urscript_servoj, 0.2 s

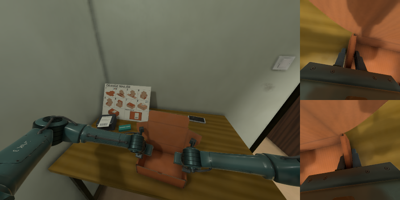R joints 71 32 -104 109 -141 75 -84, 449 -104 21, 43 -5 -90, -10 -100 0, 14. L joints 73 36 -105 108 41 -65 82, 470 112 29, 44 -5 -89, -11 -99 1, 28. Torso joints 399. Base. Head 11 29. Camera 117 17 573, 86 16 -49, 18 -98 0
servoj([1.2401, 0.5533, -1.8166, 1.9047, -2.4555, 1.3053, -1.4660]) # right
rq_move(223) # right
servoj([1.2819, 0.6279, -1.8256, 1.8926, 0.7171, -1.1402, 1.4242]) # left
rq_move(191) # left
set_torso([0.399])
set_base([0.000, 0.000, 0.0000])
set_head([0.1839, 0.5094])

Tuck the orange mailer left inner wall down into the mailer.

servoj([1.2239, 0.5492, -1.8330, 1.8939, -2.4970, 1.2984, -1.4484]) # right
servoj([1.2842, 0.6305, -1.8254, 1.8896, 0.7166, -1.1456, 1.4223]) # left
rq_move(254) # left
set_base([0.000, 0.000, 0.0001])
